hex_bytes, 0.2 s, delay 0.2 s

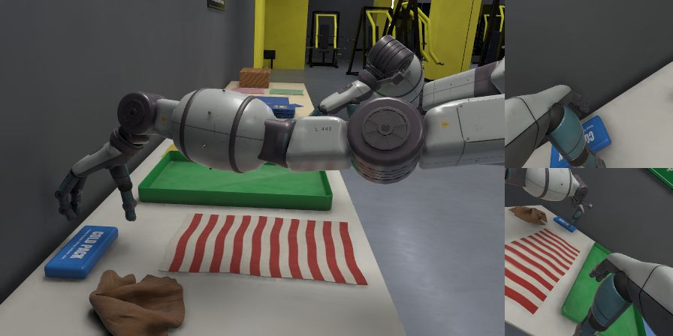R 218 291 1065, 0 100 0, -100 0 7, 119, tips 21 -14 152, 30 130 154, 6 130 155. L -314 391 853, 0 100 0, 100 0 -7, 102, tips 21 3 154, 30 -119 155, 6 -120 154. Base. Camera 465, 1 32 95, 100 -2 0

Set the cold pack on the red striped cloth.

8008008008008008000008008008008008008008008008007667CE80D8248117E513780080D8008007F38008007F3800800800800
